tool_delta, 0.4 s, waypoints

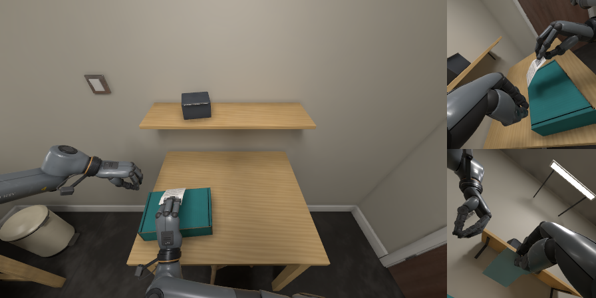R -180 513 298, -7 23 97, -1 -97 23, 0, tips 17 40 124, 24 51 125, 6 52 125, -13 48 121. L -329 519 369, 16 99 7, -93 17 -32, 0, tips 16 -41 123, 24 -52 125, 6 -52 124, -13 -52 121. Base. Head 0 42. Camera 1495, 0 67 74, 100 0 0

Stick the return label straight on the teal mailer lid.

R500460510500500500501t503513496i499492497m500495498r500501500 L500500499500500500500t501497500i500503499m500500500r500500500 B500500500 E499500
